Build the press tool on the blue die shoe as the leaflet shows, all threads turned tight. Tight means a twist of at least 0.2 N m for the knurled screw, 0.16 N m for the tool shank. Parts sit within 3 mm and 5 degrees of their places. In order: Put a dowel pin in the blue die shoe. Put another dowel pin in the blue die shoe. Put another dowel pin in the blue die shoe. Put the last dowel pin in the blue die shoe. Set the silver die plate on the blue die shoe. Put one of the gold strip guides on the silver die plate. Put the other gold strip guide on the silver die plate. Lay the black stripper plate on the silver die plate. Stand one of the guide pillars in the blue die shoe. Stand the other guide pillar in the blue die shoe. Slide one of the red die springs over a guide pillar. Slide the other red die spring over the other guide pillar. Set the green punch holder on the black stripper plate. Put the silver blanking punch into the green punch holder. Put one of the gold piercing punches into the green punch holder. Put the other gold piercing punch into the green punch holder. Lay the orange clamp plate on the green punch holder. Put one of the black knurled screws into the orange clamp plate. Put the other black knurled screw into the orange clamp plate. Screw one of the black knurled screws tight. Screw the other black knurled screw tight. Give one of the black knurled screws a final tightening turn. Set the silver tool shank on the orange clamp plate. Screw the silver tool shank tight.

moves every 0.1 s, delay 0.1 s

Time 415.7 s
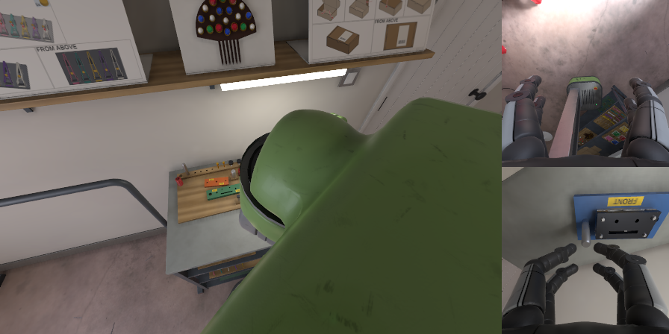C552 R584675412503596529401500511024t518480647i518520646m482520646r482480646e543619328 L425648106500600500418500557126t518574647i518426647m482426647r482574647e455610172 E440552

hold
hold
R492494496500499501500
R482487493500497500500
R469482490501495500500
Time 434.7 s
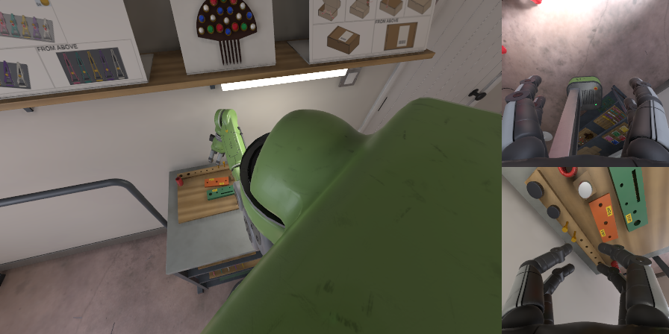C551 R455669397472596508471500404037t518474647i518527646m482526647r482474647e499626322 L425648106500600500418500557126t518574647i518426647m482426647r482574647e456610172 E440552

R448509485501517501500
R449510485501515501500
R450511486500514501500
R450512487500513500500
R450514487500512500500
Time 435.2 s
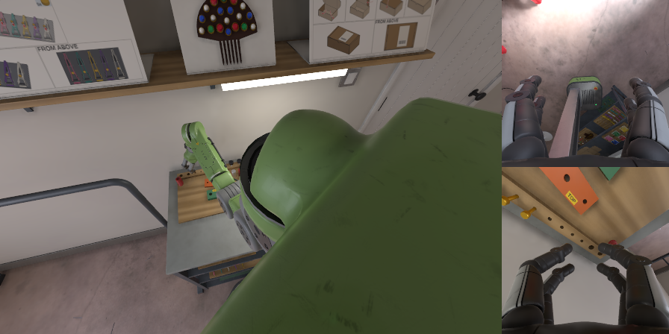C551 R427675390476596516444500417037t518474647i518527646m482526647r482474647e487627317 L425648106500600500418500557126t518574647i518426647m482426647r482574647e456610172 E440552

R451515488501510501500
R457515489501508501500
R466514491500507501500
R480510495500505501500
R492507498
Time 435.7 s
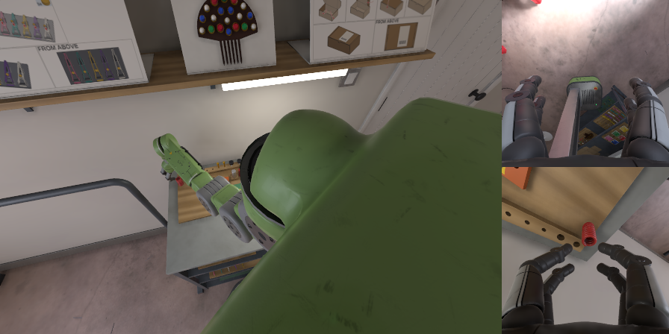C551 R404683384479596520432500427037t518474647i518527646m482526647r482474647e474622317 L426649106500600500418500557126t518574647i518426647m482426647r482574647e456610172 E440552

R499504499
R500501500
hold
hold
hold
hold
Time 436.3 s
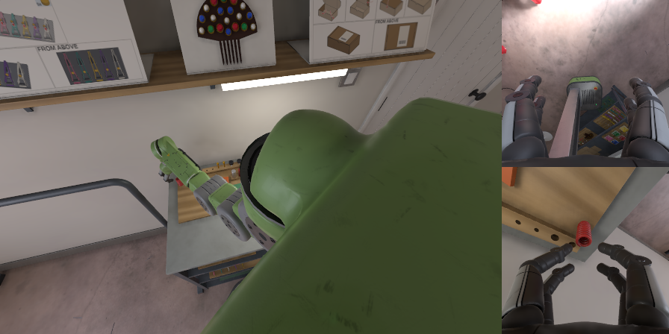C551 R403685384479595521431500427037t518474647i518527646m482526647r482474647e472621317 L426648106500600500418500557126t518574647i518426647m482426647r482574647e456610172 E440552

hold
R502499500
hold
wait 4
R502500501
hold
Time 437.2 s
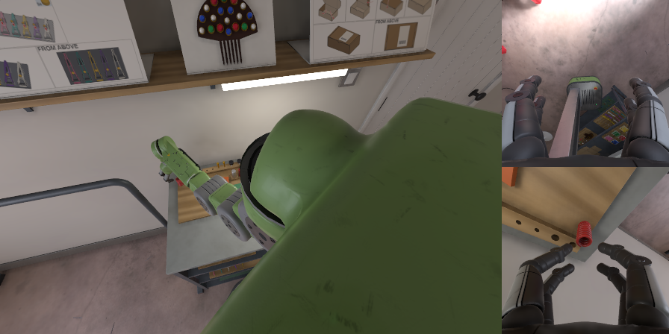C551 R403685384479595521431500427037t518474647i518527646m482526647r482474647e472621317 L426649106500600500418500557126t518574647i518426647m482426647r482574647e456610172 E440552

hold
hold
R501505500
R502512500500501500500
R502515500
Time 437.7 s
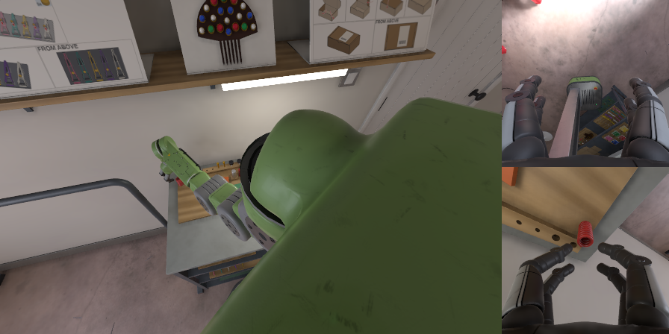C551 R403686384479595521431500427037t518474647i518527646m482526647r482474647e472621318 L426648106500600500418500557126t518574647i518426647m482426647r482574647e456610172 E440552

R501513500
R501508500
hold
hold
Rt500503500i500498500m500497500r500503500
Rt500509500i500492500m500492500r500509500
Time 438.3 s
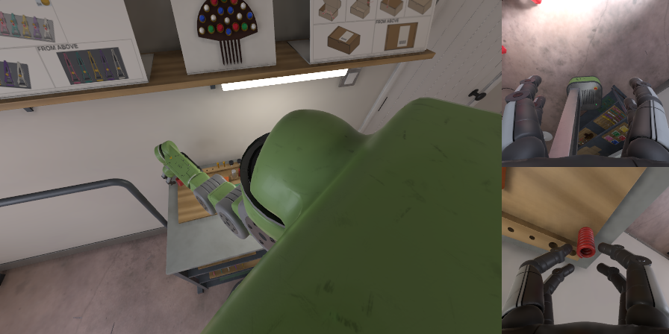C552 R403692384479596521430500428037t518474647i518527646m482526647r482474647e472621318 L426648106500600500418500557126t518574647i518426647m482426647r482574647e456610172 E440552

Rt500513500i500489500m500488500r500512500
Rt500512500i500489500m500488500r500512500
Rt500501500i500496500m500495500r500506500
Ri500501500m500495500r500505500
Rt500509496i500489496m500493497r500507497
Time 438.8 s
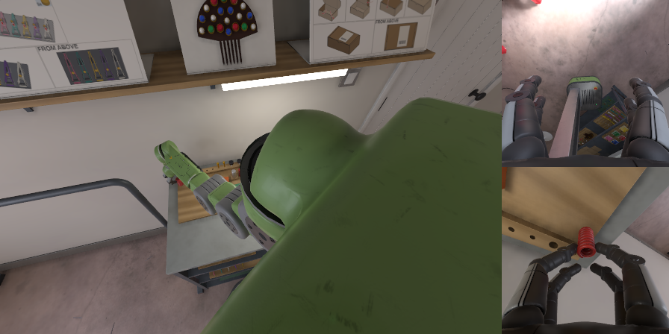C551 R403691384479595521430500428023t518483648i518521648m482514647r482486647e472621318 L426649106500600500418500557126t518574647i518426647m482426647r482574647e456610172 E440552

Rt500517494i500481493m500485493r500515493
Rt500521492i500474489m500480490r500520489
Rt500519492m500485492r500515492
R501498499i500473489
R501497499
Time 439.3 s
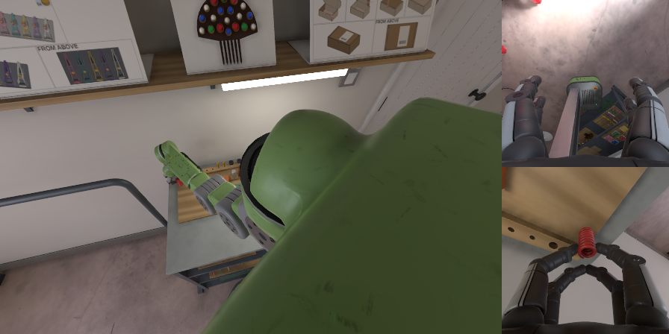C552 R403692384479596521431500428020t518485647i518521647m482506643r482495643e472621318 L426648106500600500418500557126t518574647i518426647m482426647r482574647e456610172 E440552

R501496500i500474489
R501494500
R501492500
R501492500
R501493500
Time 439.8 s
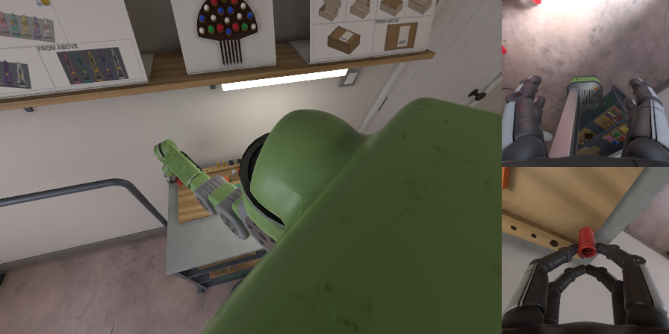C552 R403690384479595521431500428020t518485647i518521647m482506643r482495643e472622318 L426648106500600500418500557126t518574647i518426647m482426647r482574647e456610172 E440552

R501495499
hold
hold
hold
R509494499500503500500
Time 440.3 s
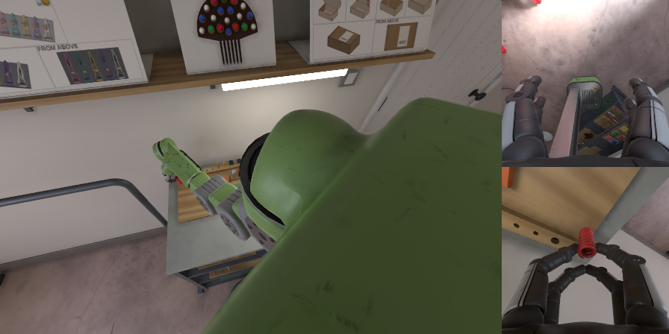C551 R403688384479595521431500428020t518485647i518521647m482506643r482495643e472622318 L426648106500600500418500557126t518574647i518426647m482426647r482574647e456610172 E440552

R519489498500507500500
R530487497500512500500
R538486496500516500500
R543486496500518500500
R545487496499519500500
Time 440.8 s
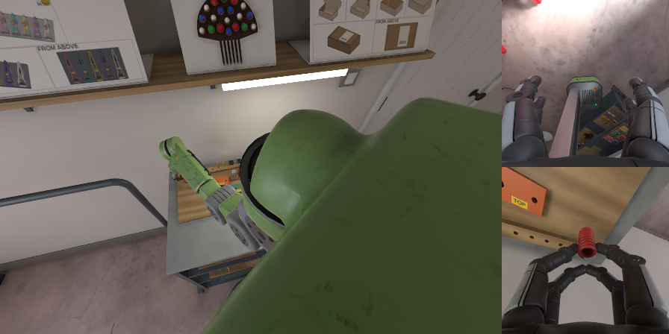C551 R417682383483595525418500443020t518485647i518521647m482506643r482495643e480628313 L426648106500600500418500557126t518574647i518426647m482426647r482574647e456610172 E440552

R546488496499519500500
R546488496500519499500
R548488497500519499500
R550487496499519500500
R553487496499518500500
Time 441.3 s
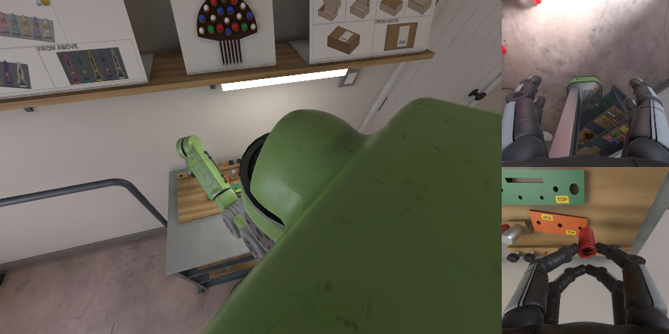C551 R442675381492595529403499474020t518485647i518521647m482506643r482495643e492634305 L425648106500600500418500557126t518574647i518426647m482426647r482574647e456610172 E440552

R554487496500517499500
R554488497500516499500
R554488497499516499500
R554488497499515499500
R554488498500513499500
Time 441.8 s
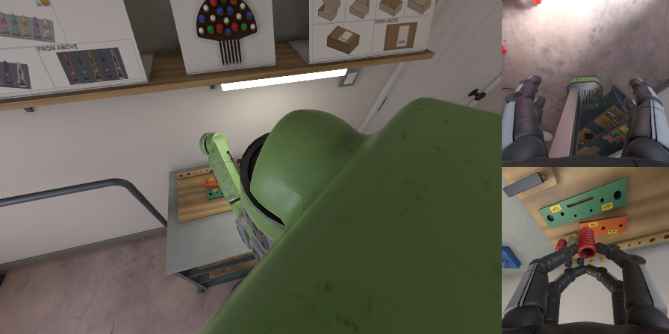C551 R469669379500595530400499503020t518485647i518521647m482506643r482495643e502637298 L425648106500600500418500557126t518574647i518426647m482426647r482574647e456610173 E440552

R554488498500512499500
R554488499499512499500t500517493i500473489
R554489501499513499500
R554490502500514499500
R554490505500515499500
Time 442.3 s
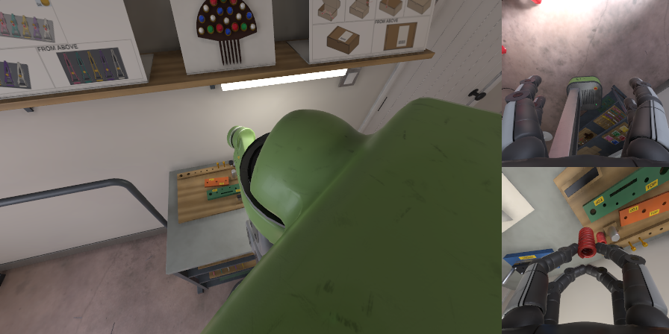C551 R498663379507595529403499526020t518485647i518521647m482506643r482495643e509637294 L425649106500600500418500557126t518574647i518426647m482426647r482574647e456610173 E440552

R554491507500516499500
R554491510500517499500
R553492512500517500500
R552492514500518500500
R551493515500519499500
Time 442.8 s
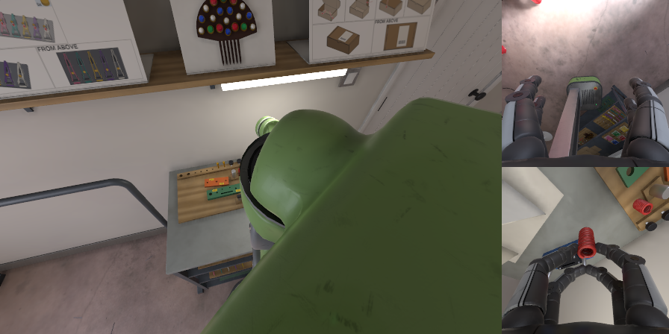C551 R526658384515595526415498553020t518484647i518521647m482506643r482495643e514635299 L425648106500600500418500557126t518574647i518426647m482426647r482574647e456610173 E440552

R548493517500519499500
R546494517500519499500
R544494518500519499500
R543494518500519499500
R543495518500519499500
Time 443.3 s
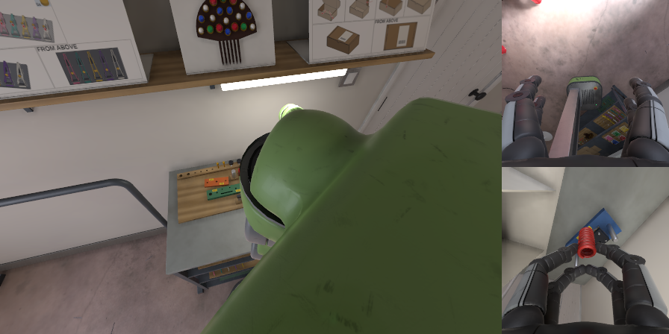C551 R551655393523596518439499579020t518484647i518521647m482506643r482495643e521630312 L425648106500600500418500557126t518574647i518426647m482426647r482574647e456610172 E440552

R543496518501519500500
R543498519501518500500
R543500519501518499500
R542505518501519499500
R541510517501518499500
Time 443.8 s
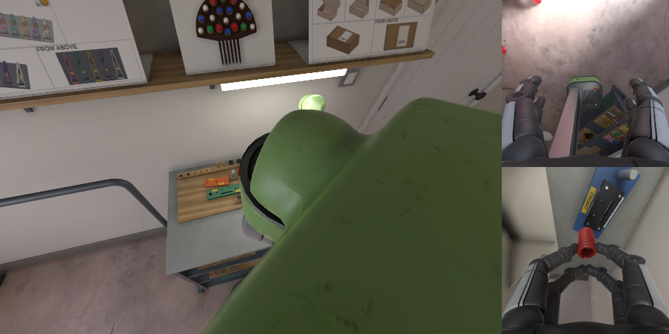C552 R574655403528595509470500595020t518484647i518521647m482506643r482495643e531621327 L425648106500600500418500557126t518574647i518426647m482426647r482574647e455610172 E440552

R533517514501514499500
R523521510501510500500
R512518505501506500500
R504510502
R500505500
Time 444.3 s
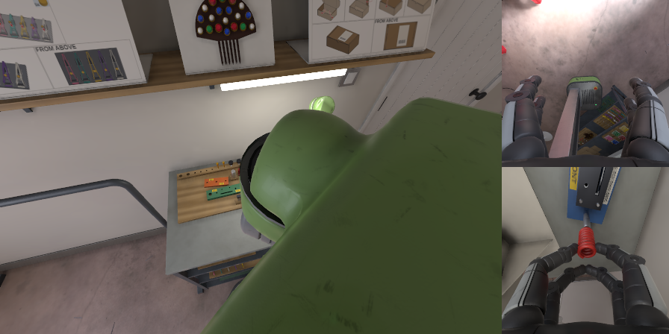C552 R587664408529596503490500599020t518484647i518521647m482506643r482495643e538614336 L425648106500600500418500557126t518574647i518426647m482426647r482574647e455610172 E440552

R499502499
hold
hold
hold
hold
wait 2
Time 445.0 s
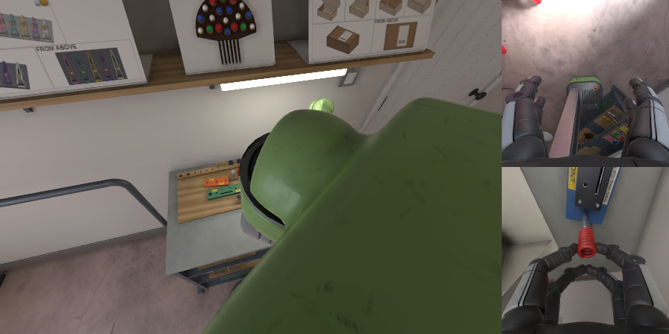C552 R587665409530595504489499599020t518484647i518521647m482506643r482495643e538615336 L425648106500600500418500557126t518574647i518426647m482426647r482574647e455610172 E440552

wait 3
R499499498
hold
R499498499
R499498499
hold
hold
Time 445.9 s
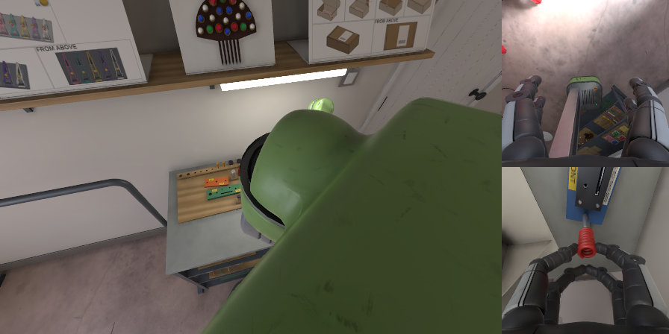C552 R587665408530595504489499599020t518484647i518521647m482506643r482495643e538615336 L425648106500600500418500557126t518574647i518426647m482426647r482574647e455610172 E440552

R499500500
R498503500
R499505499
R500506499
R500508499
R499511499
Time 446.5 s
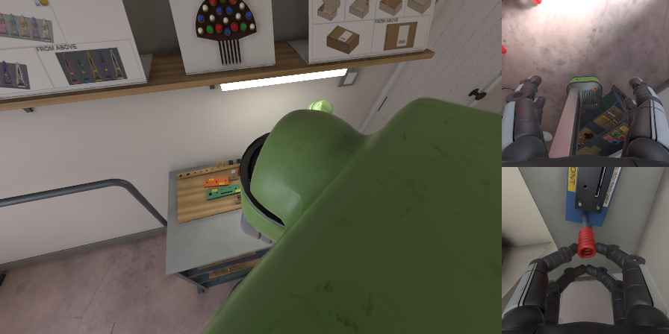C552 R587667408530595504489499599020t518484647i518521647m482506643r482495643e538615336 L425648106500600500418500557126t518574647i518426647m482426647r482574647e455610172 E440552

R499516499
R499520499
R500522499
R500522499500500500500
R500522499
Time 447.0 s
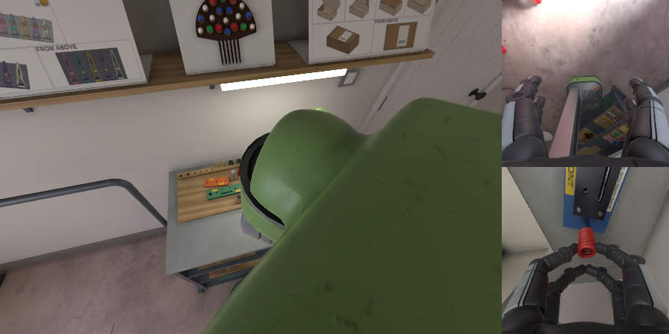C552 R587677409530595503489500599020t518484647i518521647m482506643r482495643e538616335 L425648106500600500418500557126t518574647i518426647m482426647r482574647e455610172 E440552

R499521499
R499518499
R500513499t500513495i499479492m500491495r500510495
R500507499t500504499i500493498m500497499r500503499
Rt500499500i500501500m500501500r500499500
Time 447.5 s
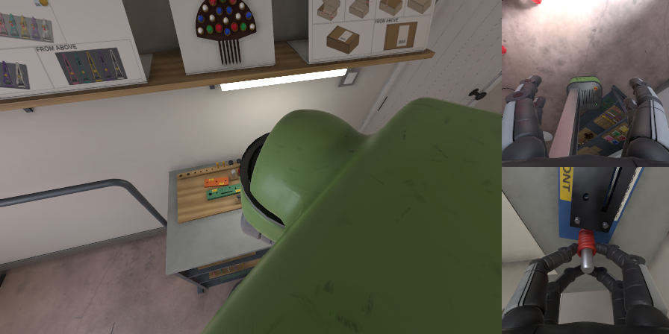C552 R587688409530595503490500599020t518484647i518521647m482506643r482495643e538616336 L425648106500600500418500557126t518574647i518426647m482426647r482574647e455610172 E440552

R499499498t500499500m500501500
Rt500499500i500502500m500502500r500498500
Rt500498500i500502500m500502500r500498500
Rt500494500i500505500m500508501r500492501
Rt500491499i500509499m500515502r500485502
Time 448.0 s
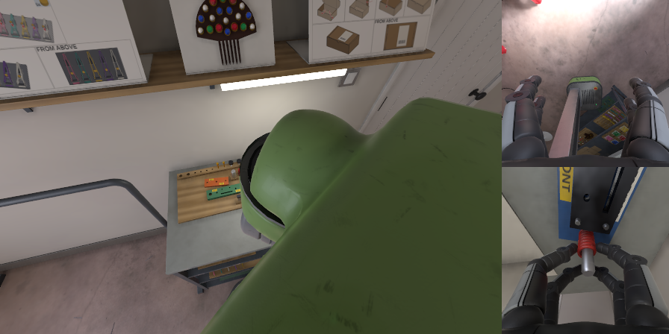C552 R587688408530595503490500599026t518482648i518523647m482508643r482492643e538616336 L425648106500600500418500557126t518574647i518426647m482426647r482574647e455610172 E440552

Ri500506499m500515502r500485502
Rt500496499i500502499m500511502r500488502
Ri500498500m500506501
Ri500497500m500504501r500496501
R500498500
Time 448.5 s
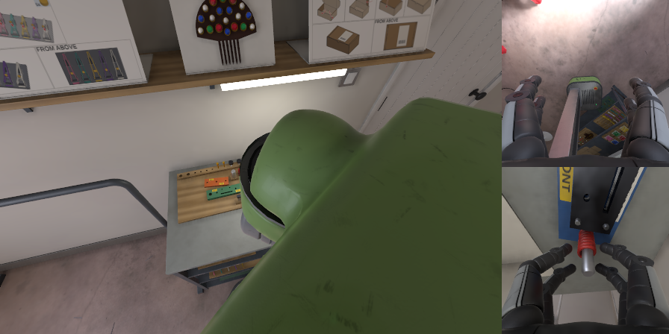C552 R587688408530595503490500599041t518473647i518530646m482524646r482476646e538616336 L425648106500600500418500557126t518574647i518426647m482426647r482574647e455610172 E440552

R500493500i500498500
R500487499
R500484499
R499485499
R499490499
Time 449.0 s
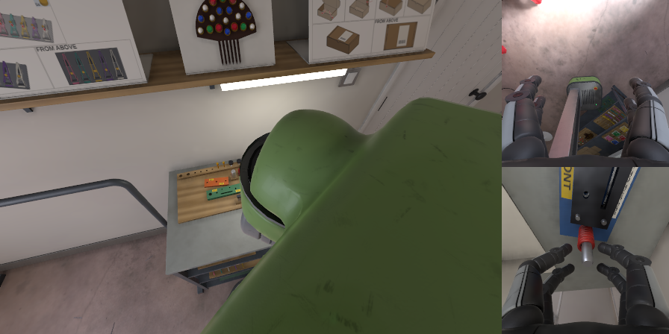C552 R587684409530595504489500599037t518473646i518527646m482526646r482474646e538616336 L425648106500600500418500557126t518574647i518426647m482426647r482574647e455610172 E440552

hold
hold
hold
hold
R499489498500499500500
R496477496500497500500
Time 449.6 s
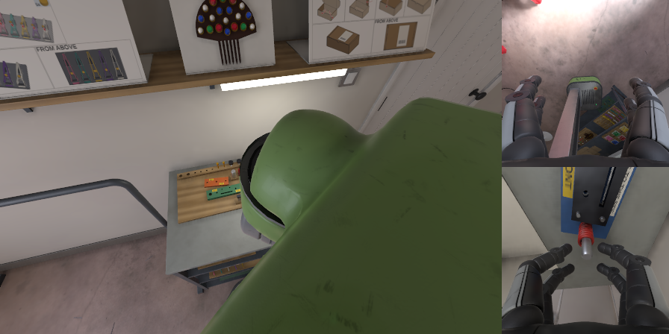C552 R587682409530595503490500599037t518473646i518526646m482526646r482474646e538616336 L425648106500600500418500557126t518574647i518426647m482426647r482574647e455610172 E440552

R487467492500492500500
R479463488500487500500
R473467485500483500500
R470476483499481500500
R470484483499481500500
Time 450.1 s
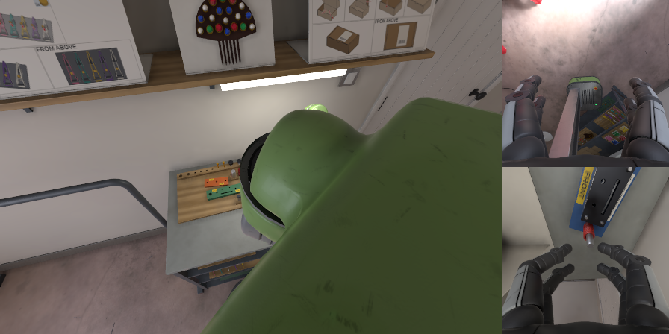C552 R579666404529595510472499596037t518473646i518526646m482526646r482474646e533623328 L425648106500600500418500557126t518574647i518426647m482426647r482574647e455610172 E440552

R470488484499481500500
R470491483499481500500
R468493483499481500500
R463494483499481500500
R457496484499481500500
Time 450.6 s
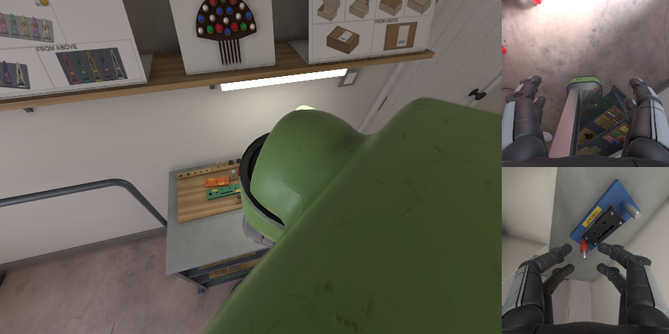C552 R562660396525595519440499580037t518473646i518526646m482526646r482474646e526630316 L425648106500600500418500557126t518574647i518426647m482426647r482574647e455610172 E440552

R451500486499484501500
R446505489499488501500
R445511495499495501500
R446516501499502500500
R447519505499506500500
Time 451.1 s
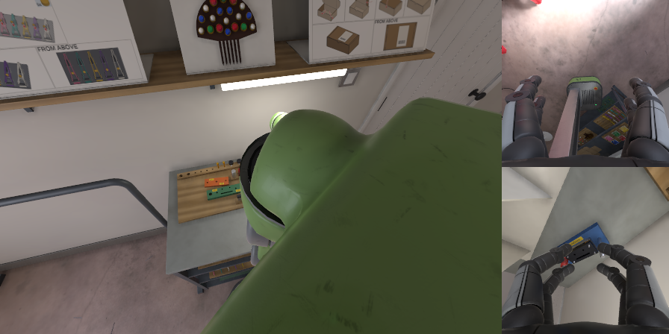C551 R536661390519595524423500564037t518473646i518526646m482526646r482474646e517634307 L425649107500600500418500557126t518574647i518426647m482426647r482574647e456610173 E440552

R448522507500507501500
R449523509500505501500
R450523510
R451523511500495501500
R453523512500489501500
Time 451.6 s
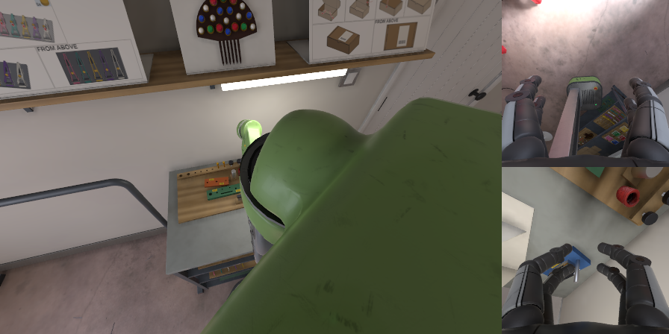C551 R509672394522595521429501570037t518473646i518526646m482526646r482474646e508636309 L425648106500600500418500557126t518574647i518426647m482426647r482574647e456610172 E440552

R458523511501487501500
R466521509501487502500
R479515506501490502500
R491509503501495501500
R498505501
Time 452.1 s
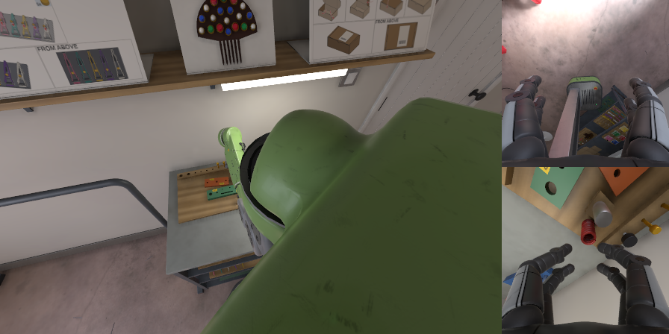C552 R489684399517595524417501555037t518473646i518526646m482526646r482474646e502635312 L425648106500600500418500557126t518574647i518426647m482426647r482574647e456610172 E440552

R500502500500499501500
hold
hold
hold
hold
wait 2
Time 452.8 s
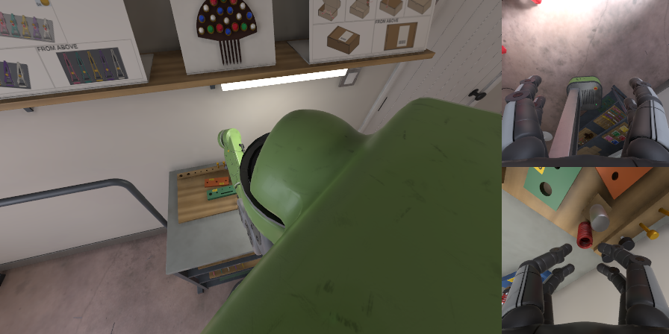C551 R488685400516596525416500554037t518473646i518526646m482526646r482474646e502636312 L425648106500600500418500557126t518574647i518426647m482426647r482574647e456610172 E440552

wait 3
R502500500
hold
R501500500
hold
hold
R500505499
R500511499
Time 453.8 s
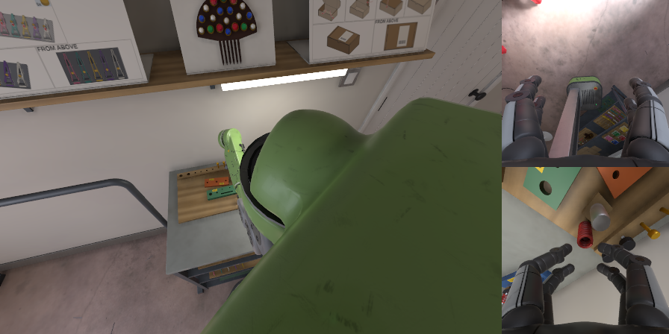C551 R488686400516596525416500554037t518473646i518526646m482526646r482474646e502636312 L425648106500600500418500557126t518574647i518426647m482426647r482574647e456610172 E440552

R500514500
R501512500
R501507499
R501503499
hold
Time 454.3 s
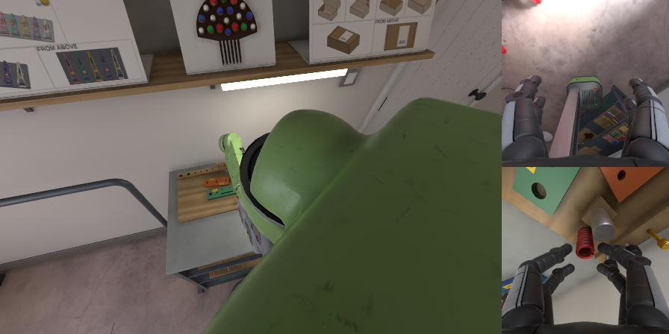C552 R488692400516596525416500554037t518473646i518526646m482526646r482474646e502636311 L425648106500600500418500557126t518574647i518426647m482426647r482574647e456610172 E440552

Rt500502500i500498500m500498500r500502500
Rt500508500i500492500m500492500r500508500
Rt500512500i500489500m500489500r500512500
Rt500512500i500489500m500489500r500512500
Rt500501499i500498499m500498499r500502499
Rt500505497i500490496m500493497r500507497
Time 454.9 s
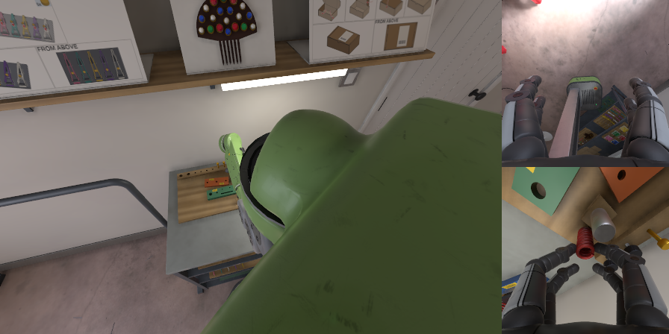C551 R488692400516596525416500554023t518481647i518520647m482519646r482482647e502636311 L425648106500600500418500557126t518574647i518426647m482426647r482574647e456610172 E440552

Rt500511494i500481491m500486493r500514493
Rt500515494i500478491m500482492r500518492
hold
Rt500517494i500478491m500490496r500510496
R500498499
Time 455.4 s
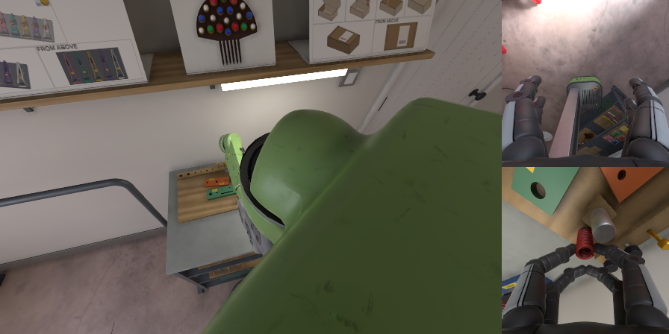C552 R488692400516596525416500554020t518482646i518518646m482506641r482495642e502636311 L425648106500600500418500557126t518574647i518426647m482426647r482574647e456610172 E440552

R500497499
R501496500
R501494500
R501493500
R501493499
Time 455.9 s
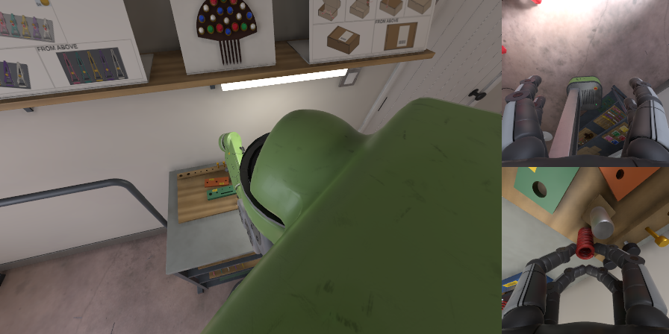C552 R488690400516596525416500554020t518482646i518518646m482506642r482495642e502636311 L425648106500600500418500557126t518574647i518426647m482426647r482574647e456610172 E440552

R501493499
R500494499
hold
hold
R501500500
R502499500
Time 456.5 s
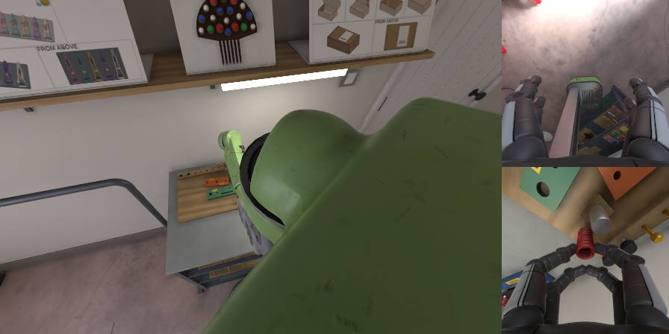C551 R488688400516596525416500554020t518482646i518518646m482506642r482495642e502636312 L425648106500600500418500557126t518574647i518426647m482426647r482574647e456610172 E440552

R506493501500503500500
R512487502500507500500
R519483503500513500500
R525483505500517500500
R528483506500519500500
